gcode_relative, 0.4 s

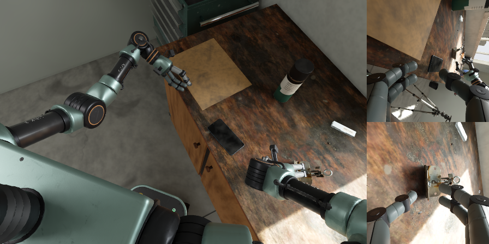R 381 -491 84, 39 -57 -73, 21 -71 67, 34, tips 0 -26 146, 12 25 147, -12 25 147. L 589 -41 91, -16 -84 -52, -9 -51 86, 34, tips 0 26 146, 12 -25 147, -12 -25 147. Camera 125 -215 829, 38 15 -91, 34 -94 -2

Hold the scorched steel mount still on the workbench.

T1 G91 G1 X0.6 Y-8.3 Z4.2 A-0.8 B-0.9 C0.0 S34.2
T2 G91 G1 X0.0 Y0.0 Z0.0 A0.0 B0.0 C0.0 S34.0
